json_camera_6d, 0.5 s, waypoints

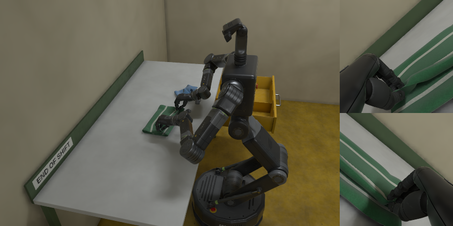R 52 -36 2014, -39 70 60, -89 -45 -6, 0, tips 15 36 124, 24 49 125, 3 48 127, -13 47 122, -28 49 109. L -56 90 1835, -34 64 69, 80 58 -14, 2, tips 14 -33 125, 21 -49 125, 4 -50 127, -13 -47 121, -28 -49 110. Base. Camera 1932, -5 -83 -56
{"right": {"position": [0.052, -0.036, 2.014], "rotation": [-0.228, 0.555, -0.800, -0.892, -0.448, -0.057], "gripper": 0.000, "thumb": [0.015, 0.036, 0.124], "index": [0.024, 0.049, 0.125], "middle": [0.003, 0.048, 0.127], "ring": [-0.013, 0.047, 0.122], "little": [-0.028, 0.049, 0.109]}, "left": {"position": [-0.056, 0.090, 1.835], "rotation": [0.487, -0.504, 0.713, 0.802, 0.581, -0.138], "gripper": 0.002, "thumb": [0.014, -0.033, 0.125], "index": [0.021, -0.049, 0.125], "middle": [0.004, -0.050, 0.127], "ring": [-0.013, -0.047, 0.121], "little": [-0.028, -0.049, 0.110]}, "base": [0.000, 0.000, 0.000]}

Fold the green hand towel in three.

{"right": {"position": [0.052, -0.036, 2.014], "rotation": [-0.228, 0.555, -0.800, -0.893, -0.447, -0.056], "gripper": 0.025, "thumb": [0.015, 0.025, 0.124], "index": [0.022, 0.069, 0.125], "middle": [0.004, 0.068, 0.125], "ring": [-0.013, 0.067, 0.122], "little": [-0.028, 0.070, 0.109]}, "left": {"position": [-0.056, 0.090, 1.836], "rotation": [0.488, -0.504, 0.713, 0.803, 0.580, -0.139], "gripper": 0.026, "thumb": [0.015, -0.026, 0.124], "index": [0.021, -0.070, 0.126], "middle": [0.004, -0.069, 0.126], "ring": [-0.013, -0.069, 0.122], "little": [-0.028, -0.069, 0.110]}, "base": [0.000, 0.000, 0.000]}
